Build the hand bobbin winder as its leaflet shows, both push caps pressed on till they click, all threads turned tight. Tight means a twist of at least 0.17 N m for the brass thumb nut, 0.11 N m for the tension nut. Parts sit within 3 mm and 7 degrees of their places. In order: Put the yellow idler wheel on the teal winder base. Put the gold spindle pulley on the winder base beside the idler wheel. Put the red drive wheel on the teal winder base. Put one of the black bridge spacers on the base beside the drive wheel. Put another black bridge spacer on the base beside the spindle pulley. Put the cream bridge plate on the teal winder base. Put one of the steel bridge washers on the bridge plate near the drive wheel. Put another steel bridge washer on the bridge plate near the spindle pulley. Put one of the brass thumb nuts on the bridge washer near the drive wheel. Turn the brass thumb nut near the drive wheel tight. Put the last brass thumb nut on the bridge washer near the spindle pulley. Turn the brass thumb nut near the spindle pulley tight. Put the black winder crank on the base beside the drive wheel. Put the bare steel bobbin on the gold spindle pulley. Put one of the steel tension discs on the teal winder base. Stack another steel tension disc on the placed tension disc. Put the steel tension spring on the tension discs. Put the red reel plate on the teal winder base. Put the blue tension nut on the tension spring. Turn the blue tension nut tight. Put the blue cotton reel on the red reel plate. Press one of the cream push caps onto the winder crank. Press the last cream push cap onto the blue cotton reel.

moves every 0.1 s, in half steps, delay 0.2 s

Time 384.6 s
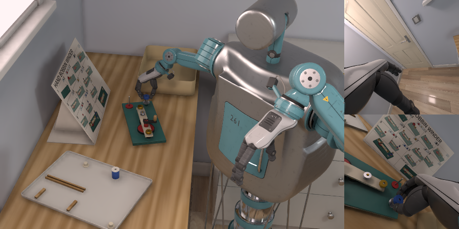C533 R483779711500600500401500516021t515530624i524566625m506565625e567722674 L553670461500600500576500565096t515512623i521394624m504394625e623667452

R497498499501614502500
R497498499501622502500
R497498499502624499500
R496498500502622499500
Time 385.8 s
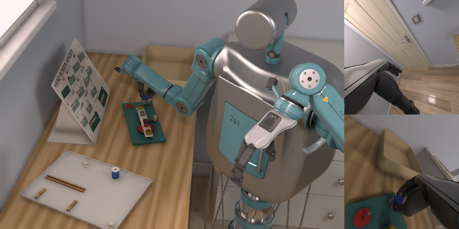C533 R483779711500600500565501576021t515529625i524565625m506564625e525747651 L553670461500600500576500565096t515512623i521394624m504394625e623667452

hold
R498498501500482500500t501506498i500497499m500497499
R499496503500436500500t500501500i499499500m500499500
R499496503501394502500t500499500i499501500m500501500
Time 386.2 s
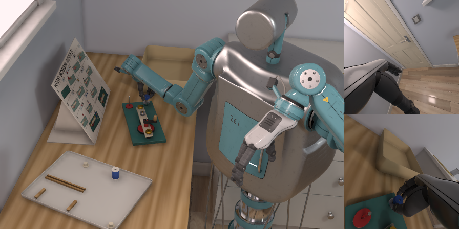C533 R483779711500600500562500578021t515528624i524565625m506564626e526747651 L553670461500600500576500565096t515512623i521394624m504394625e623667452

R498496501501378502500t500499500i500502500m500502500
R500498500500376500500t500499500i500503500e630474528
R502500499500376500500t500498500i500503500m500503500
R503500498498376501500t500495500i500505500m500505500
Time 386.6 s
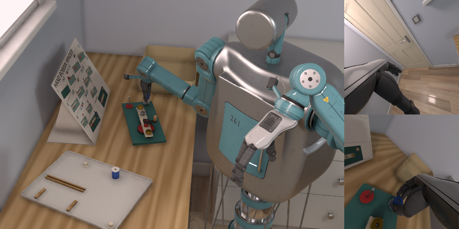C533 R482779711500600500497500600025t515526625i523566625m506566626e543747652 L553670461500600500576500565096t515512623i521394624m504394625e623667452

R503500501499376503500i500503500
R503500501499382503500t500498500
R503500501499392503500
R504500503498402501500e501432559
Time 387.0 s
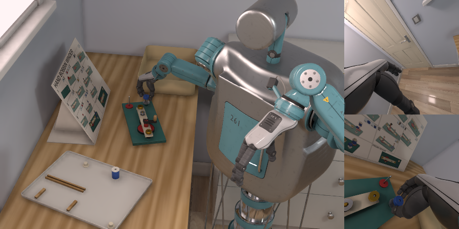C533 R483779711501600501420500561034t515522625i523571625m506571626e565735663 L553670461500600500576500565096t515512623i521394624m504394625e623667452

R502500503498406501500
R499498503498404501500
R499498503498396501500
R498500501498388501500t500506500i500496500m500495500
